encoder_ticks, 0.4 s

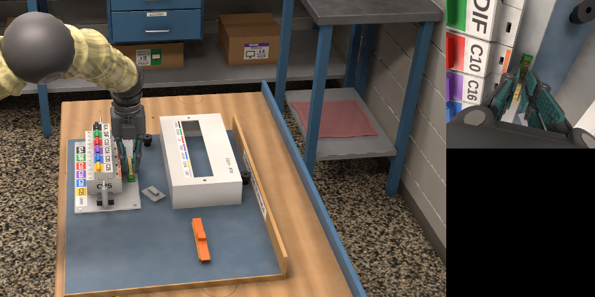R joints 125 23 41 102 -61 -55 -17, 746 -95 54, 1 -1 -100, 95 -30 1, 15. Torso joints 605. Camera 259 -1454 1050, 40 73 -55, 89 -46 4
3466,2312,2511,3209,1358,1422,1855,15,605

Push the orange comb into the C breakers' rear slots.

3499,2324,2526,3203,1394,1379,1841,40,605
